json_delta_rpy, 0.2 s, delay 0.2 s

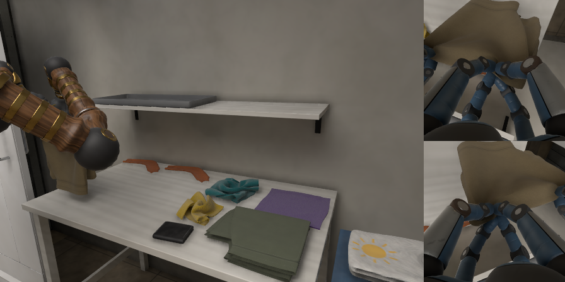R 617 -13 308, 33 34 -88, 62 62 48, 8, tips 0 -13 177, 9 -1 180, 0 15 178, -10 6 172. L 616 146 308, 33 -34 -88, -62 62 -47, 2, tips 0 14 175, 13 5 178, -2 -7 177, -13 -3 174. Base. Camera -103 -1020 545, 85 46 -25, 47 -88 -3

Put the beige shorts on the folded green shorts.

{"right": {"position": {"x": -9.6, "y": 0.0, "z": -0.4}, "rotation": {"roll": -0.2, "pitch": -0.1, "yaw": 0.0}, "grip": 0.00}, "left": {"position": {"x": -10.1, "y": 0.3, "z": 0.3}, "rotation": {"roll": 0.3, "pitch": -0.3, "yaw": 0.0}, "grip": 0.00}}
